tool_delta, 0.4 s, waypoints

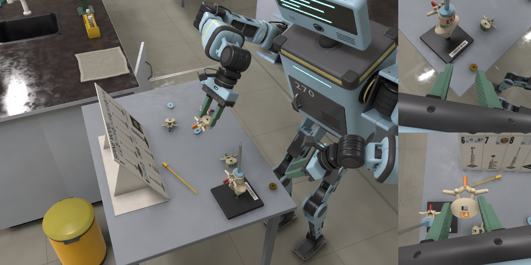R 9 774 913, -41 87 -28, -57 0 82, 42. L 271 877 780, -57 74 36, 54 1 84, 38. Base. Camera 1057, -2 67 74, 100 2 0

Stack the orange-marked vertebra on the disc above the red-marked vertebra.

R521376479501500500491 L500500500500500500500
